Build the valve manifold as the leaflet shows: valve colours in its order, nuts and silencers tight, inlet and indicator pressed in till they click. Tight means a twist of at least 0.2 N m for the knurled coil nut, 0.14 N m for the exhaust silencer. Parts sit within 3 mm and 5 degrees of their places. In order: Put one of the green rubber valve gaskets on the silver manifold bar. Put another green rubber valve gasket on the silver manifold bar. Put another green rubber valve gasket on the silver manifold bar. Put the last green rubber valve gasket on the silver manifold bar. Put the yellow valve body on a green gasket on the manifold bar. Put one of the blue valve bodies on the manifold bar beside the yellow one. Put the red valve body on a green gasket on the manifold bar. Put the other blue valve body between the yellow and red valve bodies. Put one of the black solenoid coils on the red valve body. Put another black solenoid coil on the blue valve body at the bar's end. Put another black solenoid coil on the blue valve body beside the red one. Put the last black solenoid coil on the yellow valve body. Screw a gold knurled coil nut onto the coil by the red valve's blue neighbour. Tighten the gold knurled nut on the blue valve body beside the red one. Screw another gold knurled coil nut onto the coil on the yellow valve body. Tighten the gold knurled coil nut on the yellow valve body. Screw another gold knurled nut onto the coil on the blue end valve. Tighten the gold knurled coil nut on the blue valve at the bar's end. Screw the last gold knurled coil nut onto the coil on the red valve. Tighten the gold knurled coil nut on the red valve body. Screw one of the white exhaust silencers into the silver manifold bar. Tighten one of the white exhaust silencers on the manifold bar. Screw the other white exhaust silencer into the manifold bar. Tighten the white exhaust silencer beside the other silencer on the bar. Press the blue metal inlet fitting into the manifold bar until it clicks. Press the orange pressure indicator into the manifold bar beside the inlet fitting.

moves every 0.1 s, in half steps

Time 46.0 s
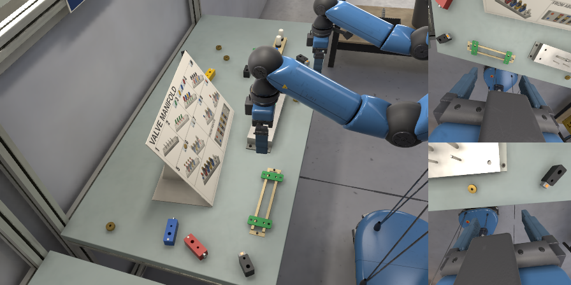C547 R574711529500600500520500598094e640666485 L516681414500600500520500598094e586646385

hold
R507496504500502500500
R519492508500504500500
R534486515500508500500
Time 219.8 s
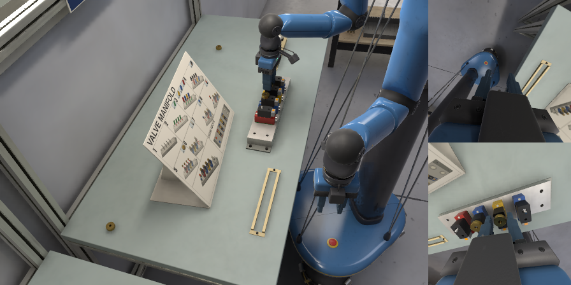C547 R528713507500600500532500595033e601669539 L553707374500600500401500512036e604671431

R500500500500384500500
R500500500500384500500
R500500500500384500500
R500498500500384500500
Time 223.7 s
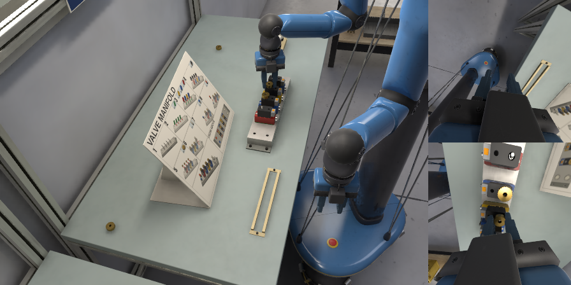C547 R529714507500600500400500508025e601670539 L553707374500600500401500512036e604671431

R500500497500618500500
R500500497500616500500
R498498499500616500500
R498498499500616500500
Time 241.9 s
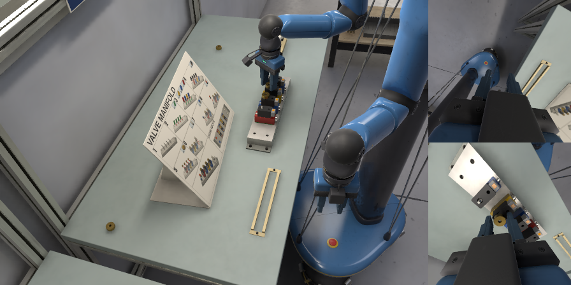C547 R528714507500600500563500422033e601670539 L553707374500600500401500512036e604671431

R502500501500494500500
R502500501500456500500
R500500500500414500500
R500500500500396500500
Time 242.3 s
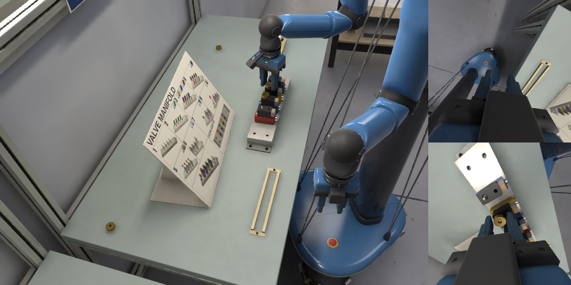C547 R529714507500600500585500447033e601669539 L553707374500600500401500512036e604671431

R500498500500394500500
R500498500500394500500
R500500500500392500500
R500500500500392500500
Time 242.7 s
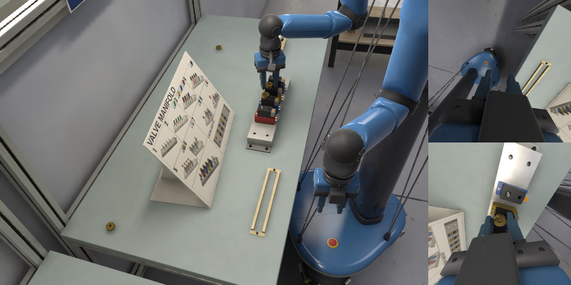C547 R529714507500600500597500526033e601669539 L553707374500600500401500512036e604671431

R500500500500394500500
R500500500500394500500
R500500500500394500500
R500500500500394500500
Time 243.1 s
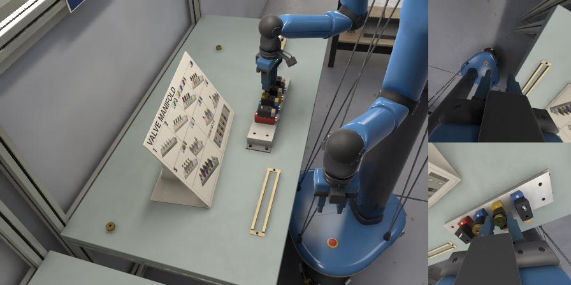C547 R528714507500600500556500583033e601669539 L553707374500600500401500512036e604671431

R500500500500394500500
R500500500500392500500
R500498500500392500500
R500498500500394500500
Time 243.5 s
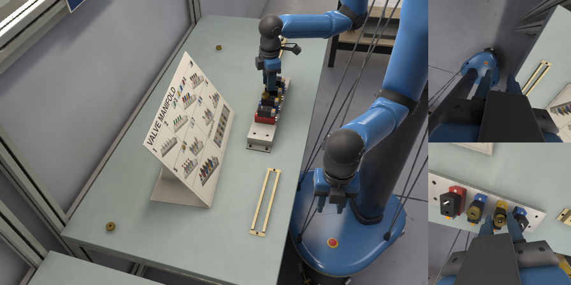C547 R528714507500600500469500595033e601669539 L553707374500600500401500512036e604671431

R500500500500394500500
R500500500500394500500
R500500500500402500500
R500500500500438500500
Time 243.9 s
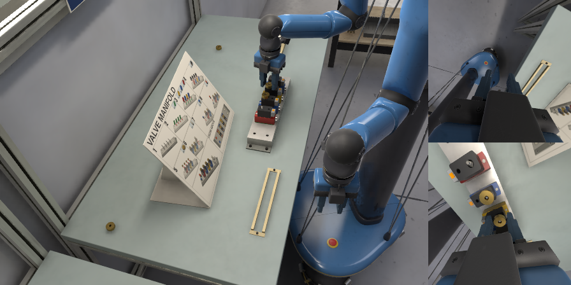C547 R528714507500600500411500545033e601670539 L553707374500600500401500512036e604671431

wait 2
R500498500500500500500
hold
R500500500500500500467
hold
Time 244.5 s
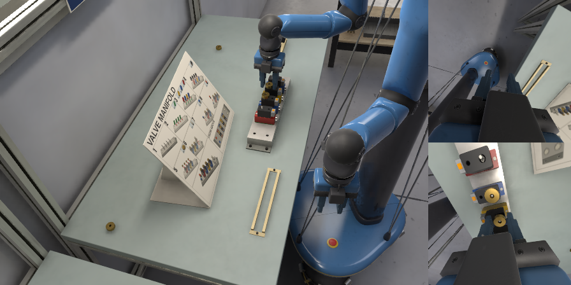C547 R528714507500600500407500536033e600670539 L553707374500600500401500512036e604671431

hold
hold
hold
hold
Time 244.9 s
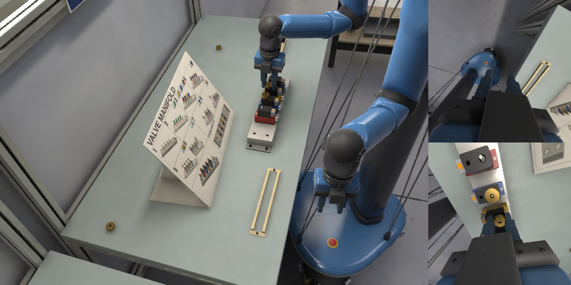C547 R528714507500600500407500536025e601670539 L553707374500600500401500512036e604671431

R500500500502508501500
R500500500502546501500
R500500500500588500500
R500500500500606500500
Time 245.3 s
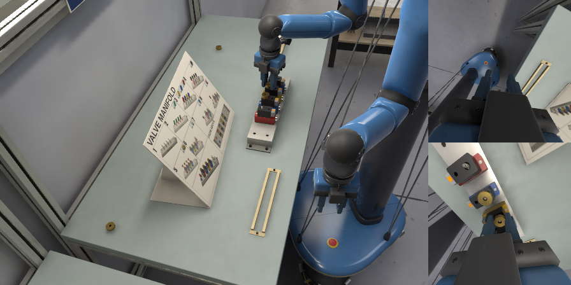C547 R528714507500600500425500566025e600670539 L553707374500600500401500512036e604671431

R500500500500610500500
R500500500500610500500
R500500500500610500500
R500500500500610500500
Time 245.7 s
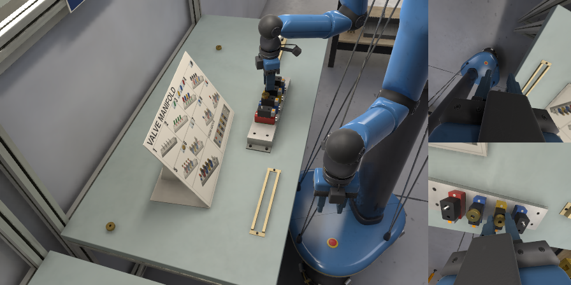C547 R528714507500600500498500600025e601670539 L553707374500600500401500512036e604671431

R500500500500610500500
R500500500500610500500
R500500500500610500500
R501500498500612500500
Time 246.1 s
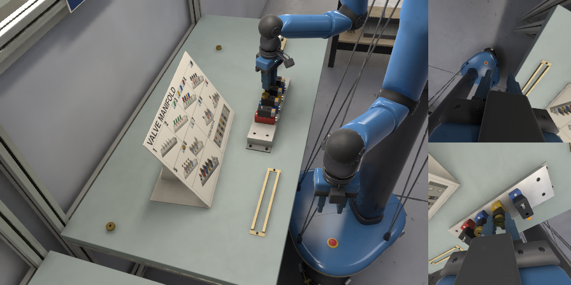C547 R528714507500600500566500576025e601669539 L553707374500600500401500512036e604671431

R501500498500612500500
R501500498500610500500
R501500498500610500500
R500500500500612500500
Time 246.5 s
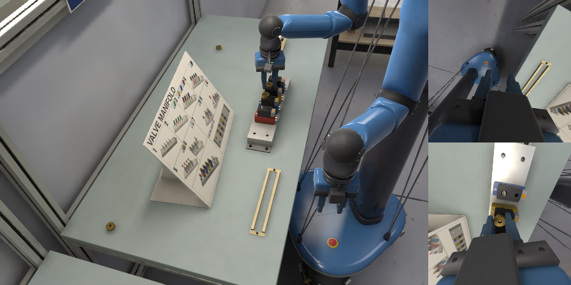C547 R529714507500600500600500491025e601669539 L553707374500600500401500512036e604671431

R500500500500604500500
R500500500500566500500
R502500501500524500500
hold
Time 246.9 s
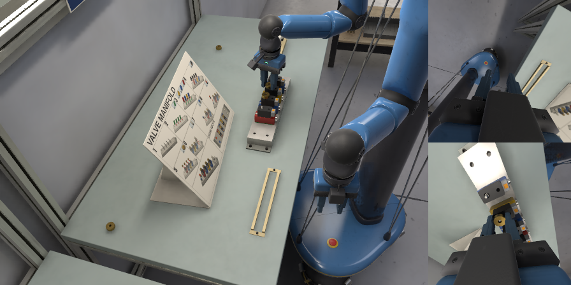C547 R528714507500600500584500445025e601669539 L553707374500600500401500512036e604671431

hold
R502500501500530500500
R502500501500554500500
R500500500500540500500
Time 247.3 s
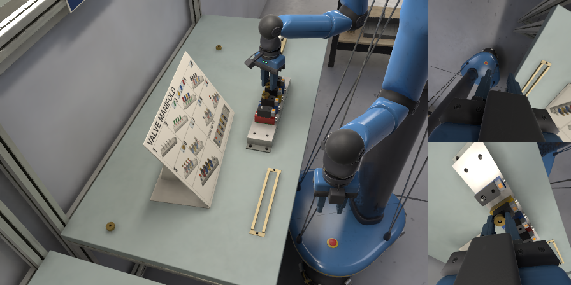C547 R529714507500600500571500429025e601669539 L553707374500600500401500512036e604671431

hold
hold
R500498500500502500510
R500498500500502500508
hold
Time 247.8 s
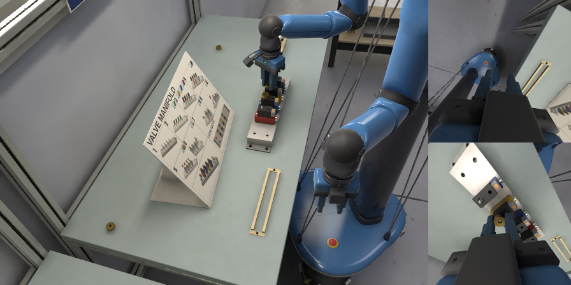C547 R529714507500600500567500426024e601669539 L553707374500600500401500512036e604671431

hold
hold
R500500500
R500498500
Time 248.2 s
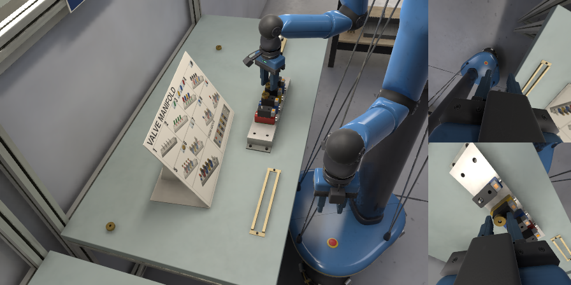C547 R529714507500600500566500425032e601669539 L553707374500600500401500512036e604671431

R499484502
R498470506500496500500
R491464524500482500500
R481466544500466500510
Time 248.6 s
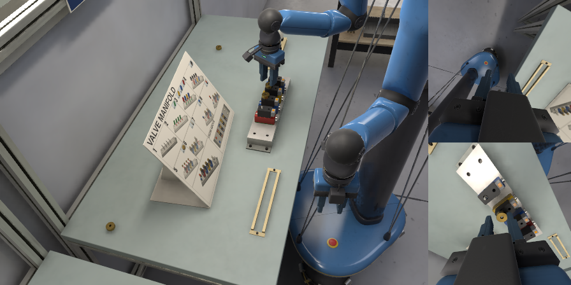C547 R527709510500600500571500429032e600670538 L553707374500600500401500512036e604671431

R469478568500448500500
R461492585501434498500
R458502595503426500500
R457510599502424501500
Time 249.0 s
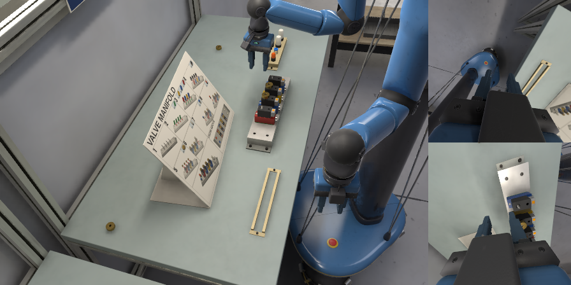C547 R520706527500600499595500469042e596671532 L553707374500600500401500512036e604671431

R455516601502422501500
R454518602503420500500
R454522602503420500500
R454524602502420501500
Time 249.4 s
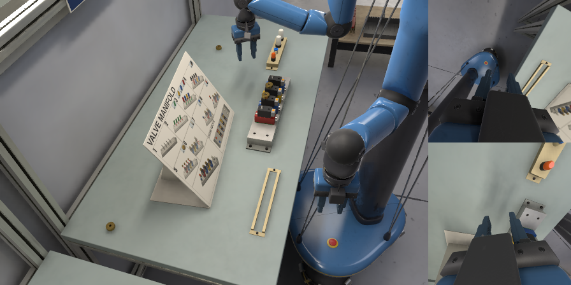C547 R510710549500600499596500528042e585671531 L553707374500600500401500512036e604671431

R456526603502420501500
R456526603503420500500
R454526602503422500500
R454528602502422501500
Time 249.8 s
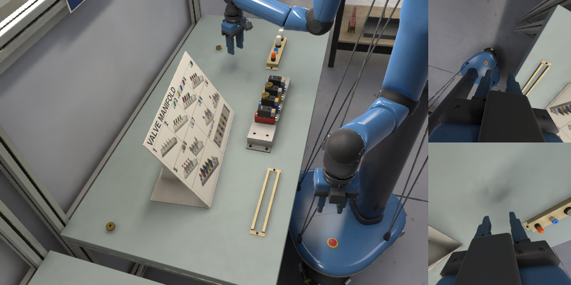C547 R500716571500600499563500577042e571670538 L553707374500600500401500512036e604671431

R455530601502420501500
R454532599502420501500
R455534598502424501500
R458536595503426500500
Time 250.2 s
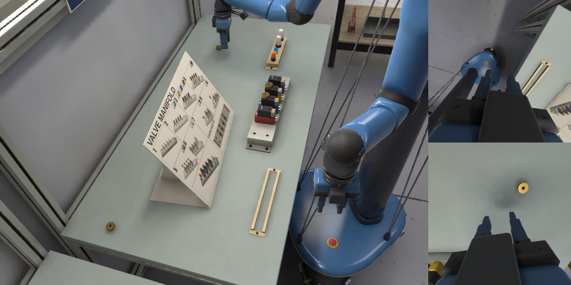C547 R490723593500600499509501600042e557665550 L553707374500600500401500512036e604671431

R462538583503436500500
R469536565502448501500
R480530543502464501500
R489526522502482501500
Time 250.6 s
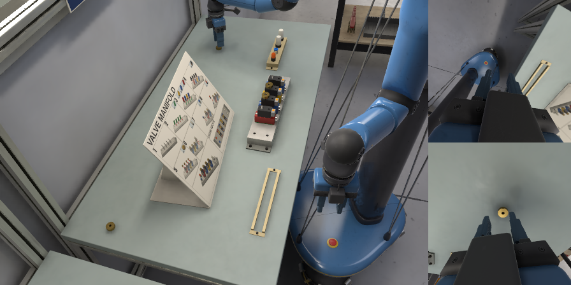C547 R483731608500600499470501595042e546658561 L553707374500600500401500512036e604671431

R495516509502492501500
hold
hold
hold
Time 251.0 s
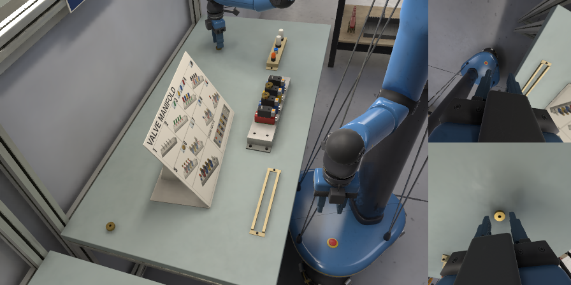C547 R483733609500600500466500594042e545657562 L553707374500600500401500512036e604671431

R500502500
hold
R500504500
R501514498
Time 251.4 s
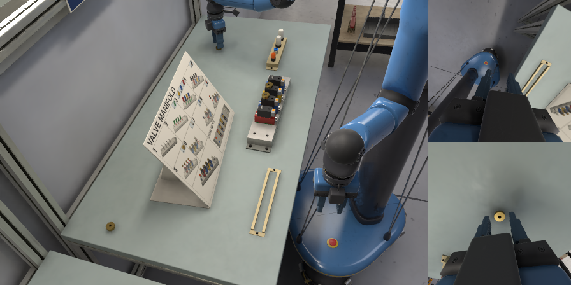C547 R482733609500600500466500594042e545656562 L553707374500600500401500512036e604671431

R501522498
R500520500
R499516502500500500460
R500508500500500500460
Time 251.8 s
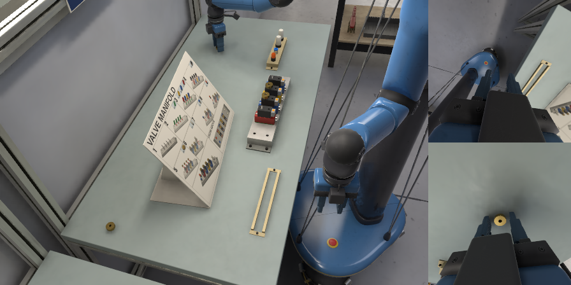C547 R483738609500600500466500594042e543655563 L553707374500600500401500512036e604671431

R500502500500500500460
hold
R500498500500500500461
hold
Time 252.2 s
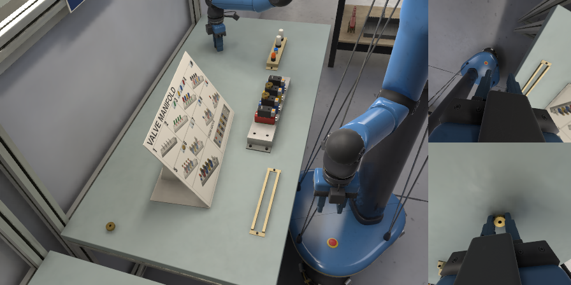C547 R483738609500600500466500594025e543655563 L553707374500600500401500512036e604671431

R501494498
R503478497500498500500
R506460489500490500500
R520444467500470500500
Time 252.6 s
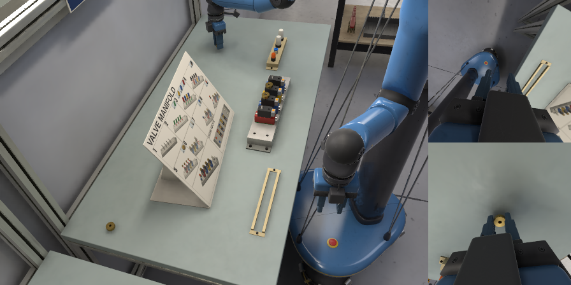C547 R483735609500600500465500594024e546657561 L553707374500600500401500512036e604671431

R534440440500448500500
R544444422500432500500
R550452412498422499500
R554460404498416499500
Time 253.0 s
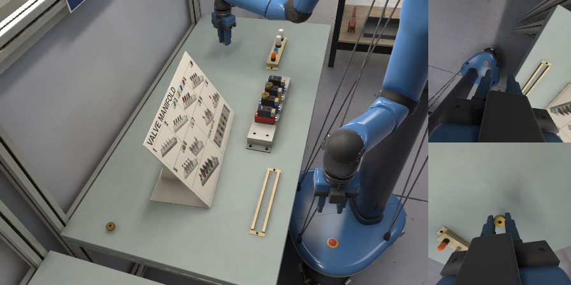C547 R492721593499600501425499566024e559666548 L553707374500600500401500512036e604671431

R555466403498414499500
R555470403498412499500
R555474403498412499500
R555476400498412499500
